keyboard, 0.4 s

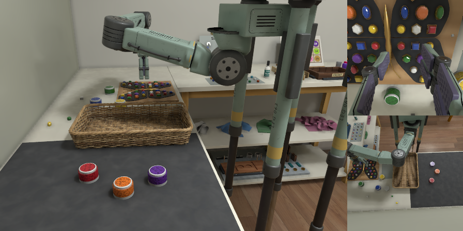R -141 331 1256, 0 100 0, 13 0 -99, 50. Base. Camera 437, 0 40 92, 100 0 0

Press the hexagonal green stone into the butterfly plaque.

> d71 r32 w17 z58
